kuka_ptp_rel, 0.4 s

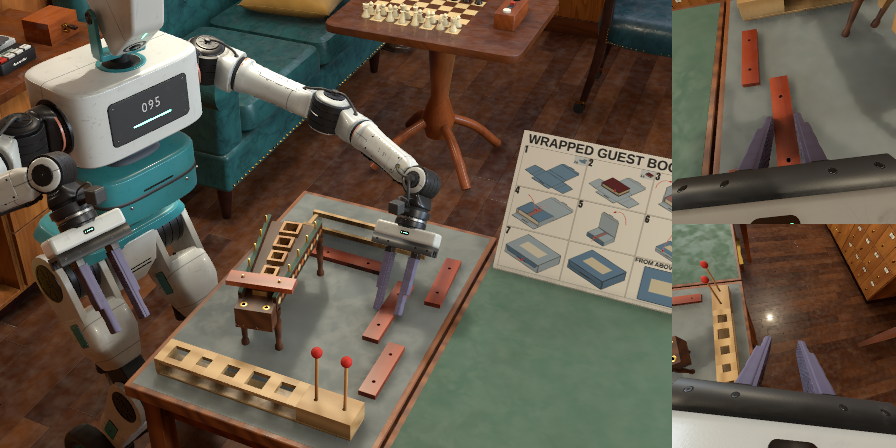R joints 84 74 -60 113 -107 85 40, 533 -391 252, 61 -6 -79, -9 -100 0, 42. L joints 74 21 -76 37 -70 67 -70, 669 123 18, 16 -60 -78, -97 -26 0, 33. Torso joints 294. Base. Camera 1513 -1022 1196, -54 63 -57, 76 64 -1

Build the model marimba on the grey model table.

L: PTP_REL {A1 -0.14, A2 0.18, A3 -0.06, A4 0.56, A5 -0.09, A6 -0.24, A7 0.32}
L: GRIP(24.6)
